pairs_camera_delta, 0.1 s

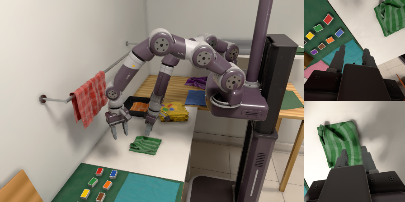R -19 173 1231, -22 85 47, 28 -41 87, 35. L -146 153 984, 5 88 48, 87 -27 40, 44. Base. Camera 1565, -5 -88 -48

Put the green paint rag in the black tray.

R: position x=-1 y=+1 z=+1 | L: position x=+0 y=+0 z=+0 | base forward=+0 left=+0 turn_left=+0.0
